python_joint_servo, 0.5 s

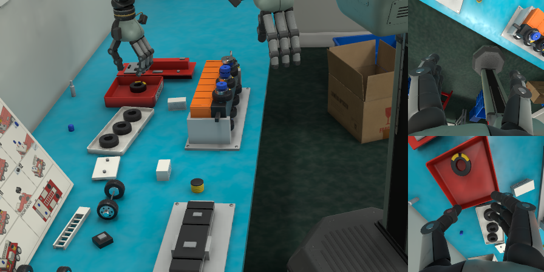R joints 103 23 -121 58 -73 23 -17, 676 -269 115, 1 0 -100, -78 62 -1, 56, tips 0 -37 145, 23 36 147, 0 37 147, -23 35 146. L joints -27 137 50 124 -74 39 -109, 421 242 318, 0 0 -100, 0 -100 0, 126, tips 0 76 145, 23 -74 147, 0 -74 147, -23 -74 147. Torso joints 690. Base. Camera 826 1428 808, -17 -86 -49, -97 24 -7
right.servo_j([1.789, 0.408, -2.109, 1.007, -1.275, 0.403, -0.293])
right.gripper.move(0.056)
right.move_thumb(0.000, -0.037, 0.145)
right.move_index(0.023, 0.036, 0.147)
right.move_middle(0.000, 0.037, 0.147)
right.move_ring(-0.023, 0.035, 0.146)
left.servo_j([-0.479, 2.385, 0.879, 2.170, -1.284, 0.681, -1.899])
left.gripper.move(0.126)
left.move_thumb(0.000, 0.076, 0.145)
left.move_index(0.023, -0.074, 0.147)
left.move_middle(0.000, -0.074, 0.147)
left.move_ring(-0.023, -0.074, 0.147)
torso.move(0.690)
base.move(0.000, 0.000, 0.000)

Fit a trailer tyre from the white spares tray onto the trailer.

right.servo_j([1.769, 0.172, -2.161, 0.839, -1.254, 0.512, -0.328])
right.gripper.move(0.057)
right.move_thumb(0.000, -0.038, 0.145)
right.move_middle(0.000, 0.036, 0.147)
right.move_ring(-0.023, 0.035, 0.147)
left.servo_j([-0.475, 2.386, 0.880, 2.169, -1.286, 0.686, -1.900])
torso.move(0.689)
